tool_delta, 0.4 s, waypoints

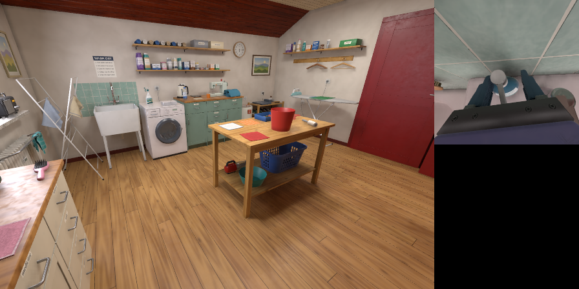R 377 419 -2105, -58 68 -45, -62 0 79, 60. Base. Camera 553, 0 38 93, 100 1 0

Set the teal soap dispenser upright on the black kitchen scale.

R504500512501501500500 B500500500
